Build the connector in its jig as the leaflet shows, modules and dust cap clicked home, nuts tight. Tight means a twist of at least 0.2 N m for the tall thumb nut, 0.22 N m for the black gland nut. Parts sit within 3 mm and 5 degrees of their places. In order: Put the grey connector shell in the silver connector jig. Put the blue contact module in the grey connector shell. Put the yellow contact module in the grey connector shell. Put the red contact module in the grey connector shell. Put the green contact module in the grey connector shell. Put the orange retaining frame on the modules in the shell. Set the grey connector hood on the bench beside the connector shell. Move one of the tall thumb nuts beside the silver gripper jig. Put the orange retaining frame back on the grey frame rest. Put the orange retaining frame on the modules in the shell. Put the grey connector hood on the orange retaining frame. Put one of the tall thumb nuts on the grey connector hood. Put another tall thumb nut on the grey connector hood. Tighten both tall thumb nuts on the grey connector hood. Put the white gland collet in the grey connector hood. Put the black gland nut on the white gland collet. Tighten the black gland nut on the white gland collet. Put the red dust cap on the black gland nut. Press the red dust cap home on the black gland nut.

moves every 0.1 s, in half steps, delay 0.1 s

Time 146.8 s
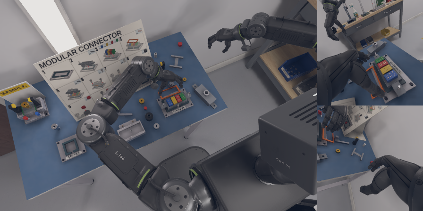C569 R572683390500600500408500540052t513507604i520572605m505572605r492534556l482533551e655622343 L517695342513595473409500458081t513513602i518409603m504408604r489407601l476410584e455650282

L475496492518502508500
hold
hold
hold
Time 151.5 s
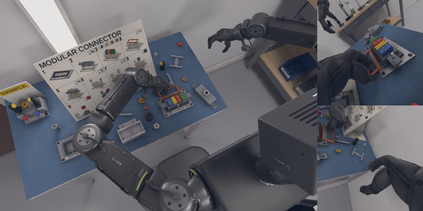C569 R571683390500600500408500540052t513507604i520572605m505572605r492534556l482533551e655622343 L507709343506599487409500460019t512476604i520445605m505445605r491466556l482467550e452654275

L499510497
L499506497
hold
hold
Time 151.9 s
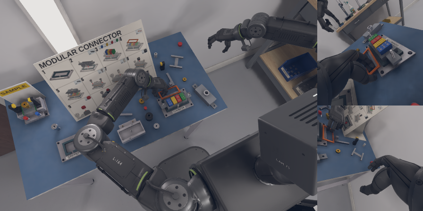C569 R571683390500600500408500540052t513507604i520572605m505572605r492534556l482533551e655622343 L507711343506599487409500459019t512476604i520445605m505445605r491466556l482467550e453655275

Lt500498500i500503500m500502500
Lt500496500i500505500m500504500
Lt500496500i500505500
Lt500496500i500505500m500504500
Lt500496500i500505500m500504500
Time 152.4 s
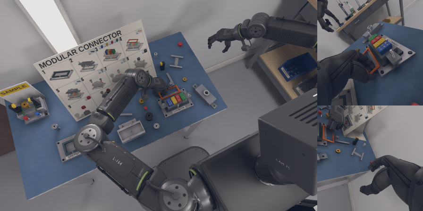C569 R571683390500600500408500540052t513507604i520572605m505572605r492534556l482533551e654622343 L507711343506599487409500459011t512473604i520449605m505448605r491466556l482467550e453655275

Lt500496500i500505500m500504500
Lt500496500i500505500m500504500
Lt500501500i500501500m500504501
Lm500504500
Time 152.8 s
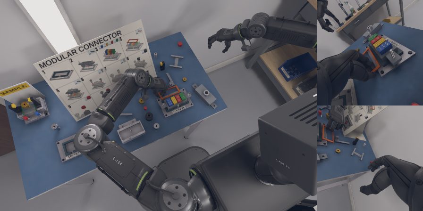C569 R571683390500600500408500540052t513507604i520572605m505572605r492534556l482533551e654622343 L507711343506599487409500459004t512470605i521454606m506453605r491466556l482467550e453655275

Lt501494499i499504499m500500499
Lt501488496i499506498m500501498r500500498l500500498
Lt501484495i498507497m499502498
Lt501486495i498507497m499504498r500500497l501500498
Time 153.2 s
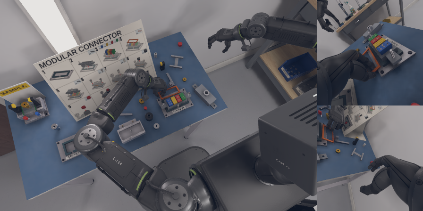C569 R571683390500600500408500540052t513507604i520572605m505572605r492534556l482533551e654622343 L507711343506599487409500459003t513469605i521454606m506453605r491466555l482467549e453655275

Lt501488496l501500498
Lt502488496r500500498
Lr500500498l500500498
hold
Lr500500498l500500498
hold
Li498508497r500499498l500499498
hold
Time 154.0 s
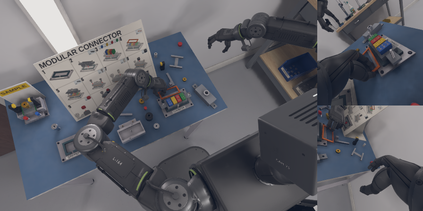C569 R571683390500600500408500540052t513507604i520572605m505572605r492534556l482533551e654622343 L507711343506599487409500459002t512469604i520454606m505453604r492467550l482466545e453655275

L501498498
L501496498r500499498l500499499
L500494500
L498490499
L497486501
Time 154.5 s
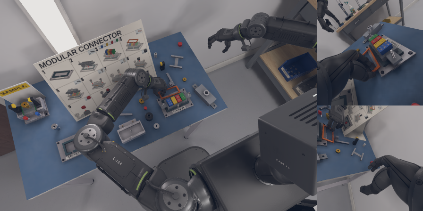C569 R571683390500600500408500540052t513507604i520572605m505572605r492534556l482533551e655622343 L507711344506599487409500459002t512469604i520454606m505453604r492465547l482465543e453655275

L497482503
L497480503
L496478505
L496478505
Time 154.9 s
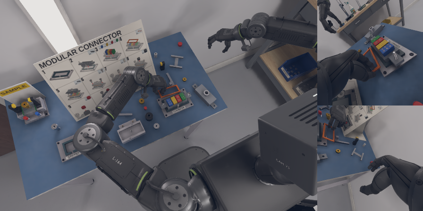C569 R571683390500600500408500540052t513507604i520572605m505572605r492534556l482533551e655622343 L507708344506599487409500459002t512469604i520455606m505453605r492465547l481465543e452654276

L496476505
L497480503
L498484499
hold
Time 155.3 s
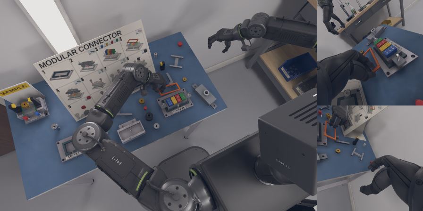C569 R571683390500600500408500540052t513507604i520572605m505572605r492534556l482533551e655622343 L506704346506599487409500459002t512469604i520455606m505453605r492465547l481465543e452653276

hold
L501498498
hold
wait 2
L504486506502498501500e501488509
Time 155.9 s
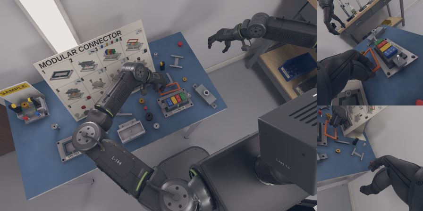C569 R571683390500600500408500540052t513507604i520572605m505572605r492534556l482533551e655622343 L506704346506599487409500459002t512469604i520455606m505453605r492465547l481465543e452652276

L510474514502492501500
L517472525504482501500
L522482530506472502500
L521490532508466502500
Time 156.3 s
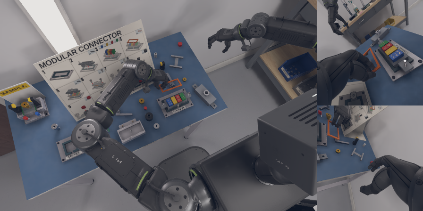C569 R571683390500600500408500540052t513507604i520572605m505572605r492534556l482533551e655622343 L508700349506599489411500454002t512469604i520455606m505453605r492465547l481465543e452650278

L521494532510464503500
L523496533510464503500
L523498533510464503500
L524498531510464503500
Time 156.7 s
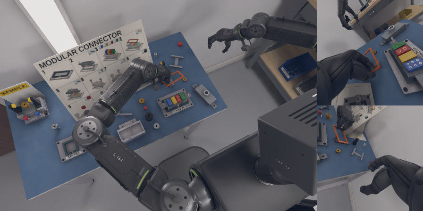C569 R571683390500600500408500540052t513507604i520572605m505572605r492534556l482533551e655622343 L512700355506600494423501436002t512469604i520455606m505453605r492465547l481465543e453649280

L523498533509464505500
L524498531507462504500e517488525
L524498531507462504500e520488528
L524498531506462506500
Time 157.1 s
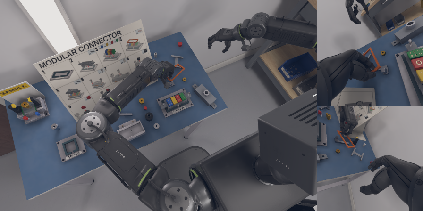C569 R571683390500600500408500540052t513507604i520572605m505572605r492534556l482533551e655622343 L516700361504600500439502421002t512469604i520455606m505453605r492465547l481465543e455647283

L523498533506464506500
L523498533506464506500
L523498533506462506500
L523500533506462506500
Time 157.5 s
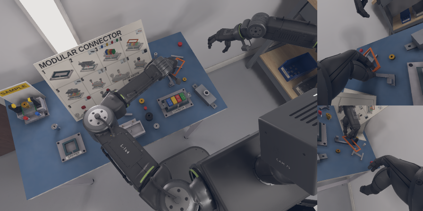C569 R571683390500600500408500540052t513507604i520572605m505572605r492534556l482533551e654622343 L520700367500600503457503410002t512469604i520455606m505453605r492465547l481465543e460646288

L523502533506462506500
L523506533506464508500
L522510530506464508500
L521522526504470508500
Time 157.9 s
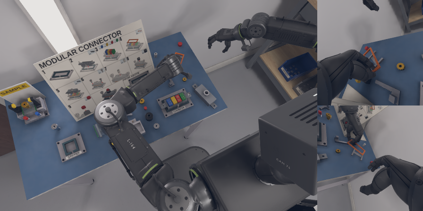C569 R571683390500600500408500540052t513507604i520572605m505572605r492534556l482533551e654622343 L523700373495600505477504403002t512469604i520455605m505453605r492465547l481465543e467648294

L517532520503476505500
L509534511501486504500
L503528505
L500518500
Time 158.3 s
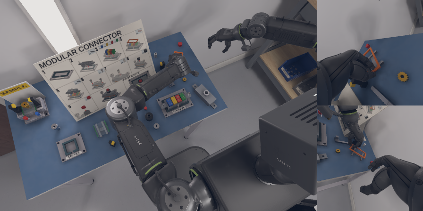C569 R572683390500600500408500540052t513507604i520572605m505572605r492534556l482533551e654622343 L526705377491599505490504401002t512469604i520455605m505453605r492465547l481465543e474652298

hold
hold
hold
hold
L498500493503500499500e496498499
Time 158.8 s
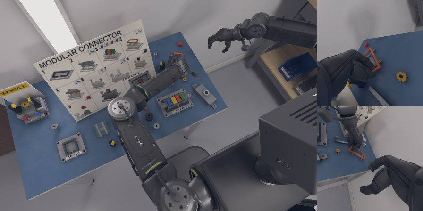C569 R571683390500600500408500540052t513507604i520572605m505572605r492534556l482533551e654622343 L526707377491599505490504401002t512469604i520455605m505453605r492465547l481465543e475653298

L497502491504498499500e494498498
L497506491
L496508492
L497508495
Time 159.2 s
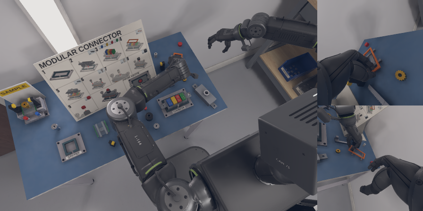C569 R571683390500600500408500540052t513507604i520572605m505572605r492534556l482533551e654622343 L526708377491599507491506401002t512469604i520455605m505453605r492465547l481465543e474653298

L499508497
L499506497
Lt501491497i499506498m500503499r500499500
Lt500497499i500502499m500501499
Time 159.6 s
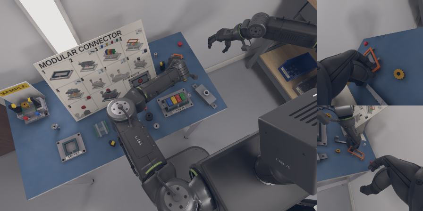C569 R571683390500600500408500540052t513507604i520572605m505572605r492534556l482533551e655622343 L526710376491599507491506401002t512469604i520455606m505453605r492465547l481465543e474654297

L499500497t500501500i500499500m500499500r500501500
Lt500501500m500499500r500501500
Lt500502500i500498500m500498500
Lt501502500i500497500m500497500
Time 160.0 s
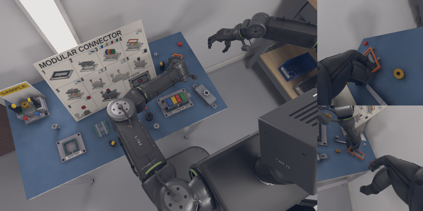C569 R571683390500600500408500540052t513507604i520572605m505572605r492534556l482533551e654622343 L526710376491599507491506401005t511471605i520453606m505452605r492465547l481465543e474654297

Lt501504500i500494500m500495500r500500501l500500501
Ll500500502
Lr500500504l501502504
Lr500501504l500501502
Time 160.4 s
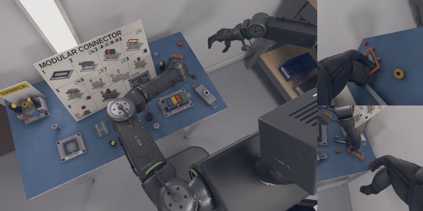C569 R571683390500600500408500540052t513507604i520572605m505572605r492534556l482533551e654622343 L526710376491599507491506401014t512474605i520448606m505447605r492465548l481465544e474654297

Ll501501504
L499494497l500501503
L499490497r500500502
L499482497
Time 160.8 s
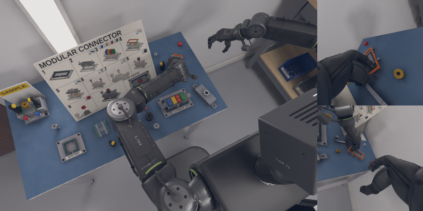C569 R571683390500600500408500540052t513507604i520572605m505572605r492534556l482533551e654622343 L526710376491599507491506401015t512475605i520447606m505447605r492466552l482467549e474654297

L499476496r500500502l501500501
L499470496r500500502
L499466496
L499468497
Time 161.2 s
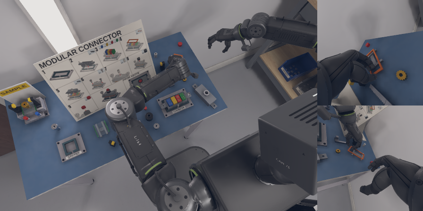C569 R571683390500600500408500540052t513507604i520572605m505572605r492534556l482533551e654622343 L526706376491599507491506401015t512475605i520447606m505447605r492466555l482467550e473652297

L501472498
L501478498
L501486498
L499492497
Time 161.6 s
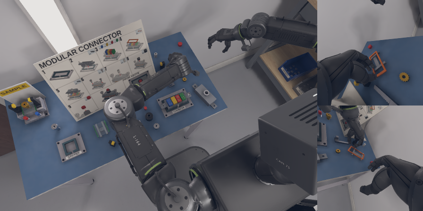C569 R571683390500600500408500540052t513507604i520572605m505572605r492534556l482533551e654622343 L526701376491599507491506401015t512475605i520447606m505447605r492466555l483467550e473650298

hold
hold
hold
R482492496 L499480496t500505500i500494500m500495501
R461486498500498500500 L499458496500504500500t500511500i500489500m500489501
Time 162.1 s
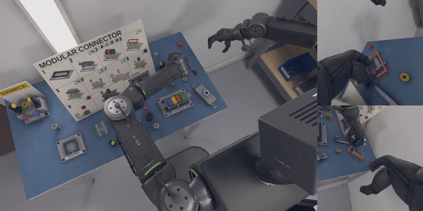C569 R571683390500600500408500540052t513507604i520572605m505572605r492534556l482533551e654622343 L526701376491599507491506401015t512475605i520447606m505447605r492466555l483467550e473650298

R433486499500494500500 L496430494499512497500t500516500i500484500m500485500e484460499
R408490499500490500500 L490412492497520495500t500515500i500486500m500486500e475448494
R388494501500486500500 L468410475496526494500
R378496500500484500500 L447420457494528494500
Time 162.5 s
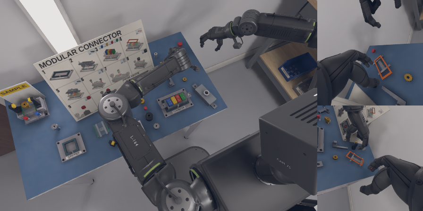C569 R560681390500600500407500537052t513507604i520572605m505572605r492534556l482533551e647620347 L525689376493600507484506401048t512491605i520430606m505431605r492466555l483467550e470644297

R374500501500484500500 L423446439494530494500
R374506499502484501500e384504538 L412470429492530493500
R389530499502484501500e396518529 L412488427492530493500
R410554500502484501500e404532523 L419498432491526495500
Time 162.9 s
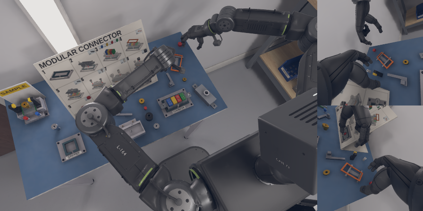C569 R539681391501600499404501527052t513507604i520572605m505572605r492534556l482533551e629619355 L513681366497600504467503405053t512494605i520428606m505428606r492466555l483467550e458639287

R443574500501488503500 L429502441493522496500
R471580499501490503500 L440504451495518496500
R492574498 L456508460
R499564497502496501500 L469512471498506499500
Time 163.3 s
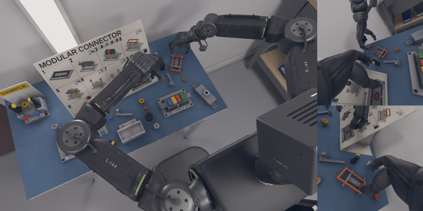C569 R529693391500600499402501520052t513507604i520572605m505572605r492534556l482533551e617625358 L501681356500600501456501410053t512494605i520428606m505428606r492466555l483467550e448639275

R501548498 L483510482
R503534499
R503518497500500500500
hold
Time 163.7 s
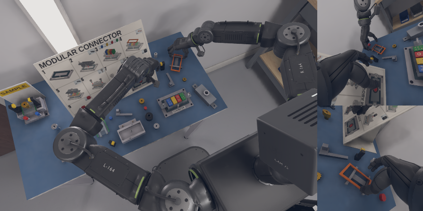C569 R529702391500600500402500519052t513507604i520572605m505572605r492534556l482533551e615631359 L498683354500600501454501411053t512494605i520428606m505428606r492466555l483467550e446640270

hold
hold
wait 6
R501508498
R501518496
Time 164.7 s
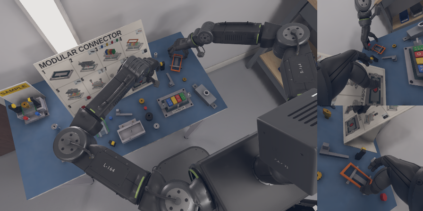C569 R529702391500600500402500519052t513507604i520572605m505572605r492534556l482533551e615631359 L498683354500600500454500411053t512494605i520428606m505428606r492466555l483467550e446640270

R502528494
R502530494
R503528497
R503524497t500504500i500497500m500497500
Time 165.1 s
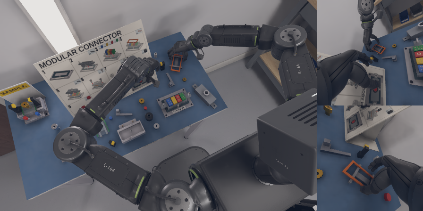C569 R529707391500600499402501519052t513507604i520572605m505572605r492534556l482533551e614634359 L498683354500600500454500411053t512494605i520428606m505428606r492466555l483467550e446640270

R501516498t500506500i500495500m500495500
R501508498t500506500i500495500e494506500
R501504498t500505500i500495500m500495500e494500500 Le503494505
Rt500499500i500499500m500495500
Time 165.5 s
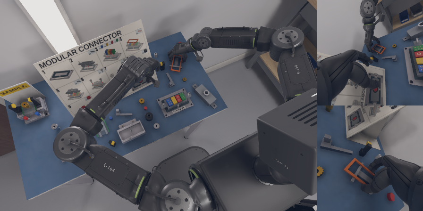C569 R529710391500600500402500519044t513511604i520568605m505568605r492534556l482533551e614636359 L498683354500600500454500411053t512494605i520428606m505428606r492466555l483467550e446640270

Rt500504500i500498500m500499500r500500499l500500499
Rt500509499i500496499m500498499r500500498l500500498 L503500499
Rt501514498i499495499m500496499r500500497l501500498
Rl501500498
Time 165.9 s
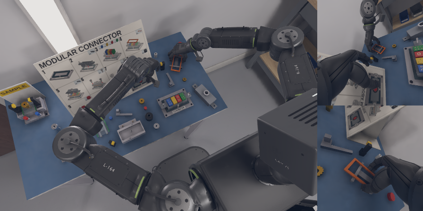C569 R529710391500600500402501519043t513512604i520567605m505567605r492534555l482533549e613635359 L498683354500600500454500411053t512494605i520428606m505428606r492466555l483467550e446639270

Ri499494499m500494499r500500498l501501498
Ri500493500r500500498
R501488496r500500498l500500498
R501470496r500500498l500500498
R501448492500508500500
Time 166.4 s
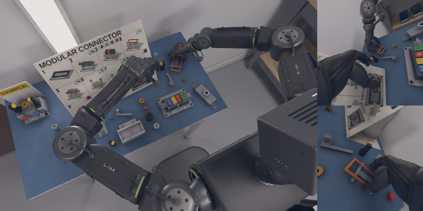C569 R529709391500600499402501519042t513513604i520567605m505567605r492534551l482533546e613635359 L498683354500600500454500411053t512494605i520428606m505428606r492466555l483467550e446639271

R499430485498518499500r500500498l500500498
R500430468497528497500
R499440451496534494500
R500458437496538494500r500501498l500501499e502444494
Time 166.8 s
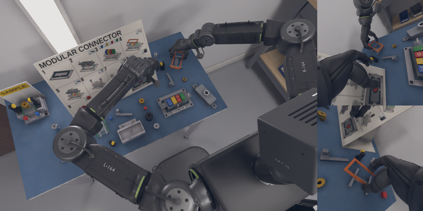C569 R529699388501600499405501530042t513513604i520567606m506567605r492534549l482533544e615627358 L498683354500600500454500411053t512494605i520428606m505428606r492466555l483467550e446639270

R499476426495540496500e497460495
R498488422495540496500
R499496420493540496500
R497498419492540498500
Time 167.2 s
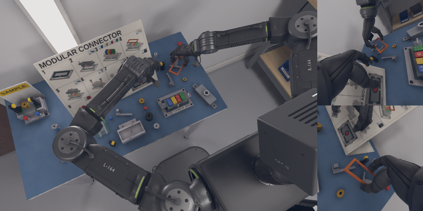C569 R529695376503600496414505551042t513513604i520567606m506567605r492535548l482534543e616618357 L498683354500600500454500411053t512494605i520428606m505428606r492466555l483467550e446639270

R497498419494542498500r499501499l500501499
R499498418494542498500
R499498418494540498500
R499500420492540498500e461500502
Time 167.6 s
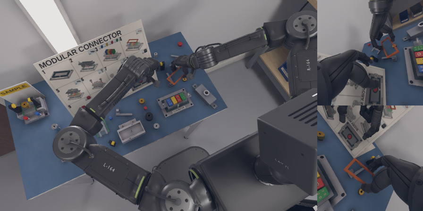C569 R529695362503600491429508570042t513513604i520567606m506567605r491535547l482535543e614618358 L498683354500600500454500411053t512494605i520428606m505428606r492466555l483467550e446639271

R499500420492540498500
R499500420492540498500
R499500418494538500500e446496497
R500504424494532500500e445496495
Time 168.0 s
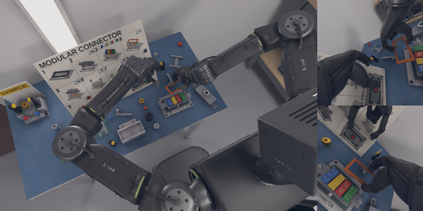C569 R528695348501599487447512584042t513513604i520567606m506567605r491535547l482535543e607618358 L498683354500600500454500411053t512494605i520428606m505428606r492466555l483467550e446639271

R501512433496522501500e447494493
R501518452498512499500e456498494
R500520473
R502516488
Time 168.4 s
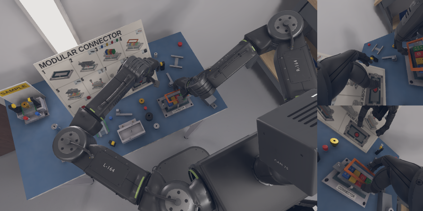C569 R528697338499599485458514590042t513513604i520567606m506567605r491535547l482535543e599618357 L498683354500600500454500411053t512494605i520428606m505428606r492466555l483467550e446639271

R504510495498500499500
hold
R503500499
hold
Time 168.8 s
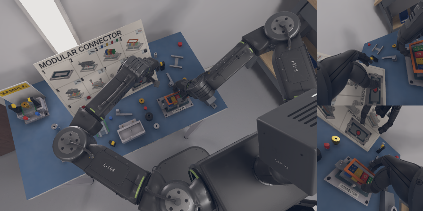C569 R528699337500599484459514590042t513513604i520567606m506567605r491535547l482535543e597618357 L498683354500600500454500411053t512494605i520428606m505428606r492466555l483467550e446639271

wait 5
R502500501
hold
hold
R503500499
hold
hold
R503498497501502503500
R503496497501502504500
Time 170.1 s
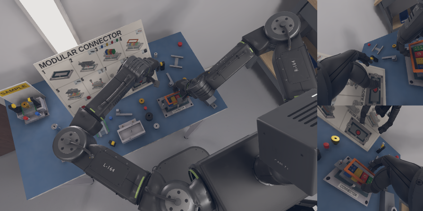C569 R528699337500599484459514590042t513513604i520567606m506567605r491535547l482535543e597619357 L498683354500600500454500411053t512494605i520428606m505428606r492466555l483467550e446639271

R503498497501502504500
R503502497501502504500
R503504497
R501506496
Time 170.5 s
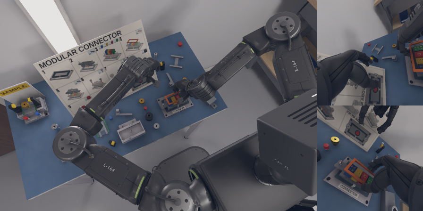C569 R528699337497599484459513590042t513513604i520567606m506567605r491535547l482535543e598619357 L498683354500600500454500411053t512494605i520428606m505428606r492466555l483467550e446639271

R501506496
R499506496
R498504493501500498500
R497502491501500496500
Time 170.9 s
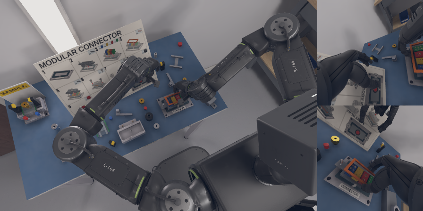C569 R528700337497599485460513591042t513513604i520567606m506567605r491535547l482535543e598620357 L498683354500600500454500411053t512494605i520428606m505428606r492466555l483467550e446639271

R497500491504498495500e477488494
R500500494504498493500e470478490
R502500494505496491500
R504500495504496493500e476476490
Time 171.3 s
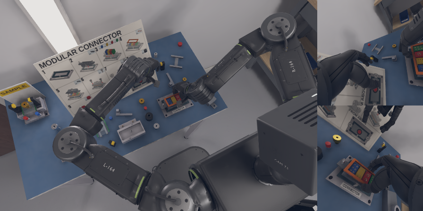C569 R528700336499599486459513590042t513513604i520567606m506567605r491535547l482535543e594619357 L498683354500600500454500411053t512494605i520428606m505428606r492466555l483467550e446639271

R504500495507496498500
R504502495512498502500
R504504495515498505500e482496496
R504504495518500508500e477494494
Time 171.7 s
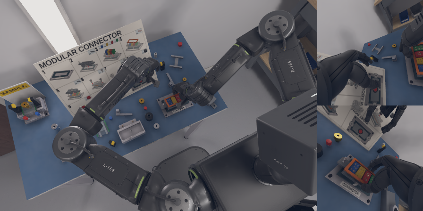C569 R528701335502600490458510590042t513513604i520567606m506567605r491535547l482535543e591616355 L498683354500600500454500411053t512494605i520428606m505428606r492466555l483467550e446639271

R504502495515500507500e477488493
R503500497511500506500e480486491
R503500499
hold
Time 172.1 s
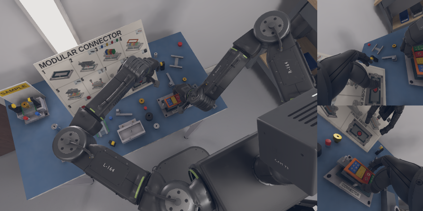C569 R528701335498600499457500590042t513513604i520567606m506567605r491535547l482535543e587614354 L498683354500600500454500411053t512494605i520428606m505428606r492466555l483467550e446639271

hold
hold
R503502499t502512499i499493499r500501500
R502506501
R502508501
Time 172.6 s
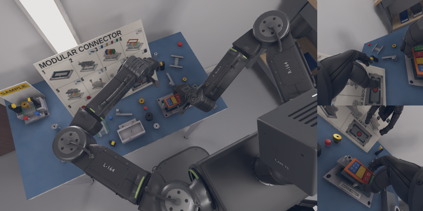C569 R528701335498600500457499590042t513513604i520567606m506567605r491536547l482535543e586614354 L498683354500600500454500411053t512494605i520428606m505428606r492466555l483467550e446639271

R502510501
R502510501
R503508499
R503506499
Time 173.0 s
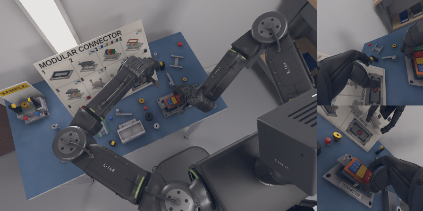C569 R528703336498600500457499590042t514512604i520566605m506566605r491536547l482535543e586615354 L498683354500600500454500411053t512494605i520428606m505428606r492466555l483467550e446639271

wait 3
Rt500506500i500497500m500497500
Rt500499500i500499500m500499500
Ri500501500m500501500
Rt500499500i500502500m500502500
Rt500498500i500503500m500503500
